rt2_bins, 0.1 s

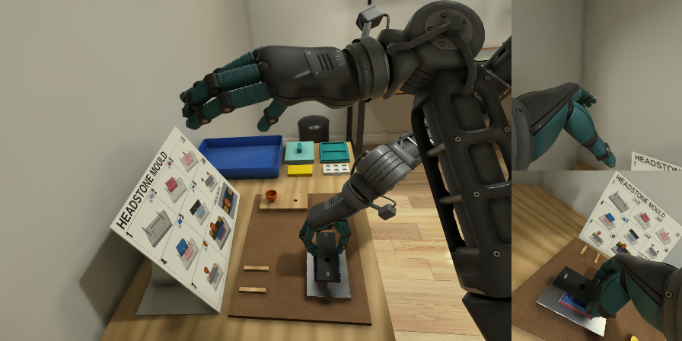R 445 -138 895, 0 2 -100, 100 -3 0, 38, tips 15 20 124, 24 73 125, 6 74 125, -10 43 56. L 558 30 1296, 81 -15 -57, -52 -64 -57, 96, tips 15 12 123, 21 -106 124, 4 -106 125, -13 -107 122. Camera 465 371 1435, 18 -83 -53, -98 -14 -13

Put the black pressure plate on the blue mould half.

0 128 128 126 128 128 128 193 128 128 128 128 128 128 128 128 128 128 128 128 128 128 128 128 128 128 0 128 128 128 128 128 128 128 128 128 128 128 128
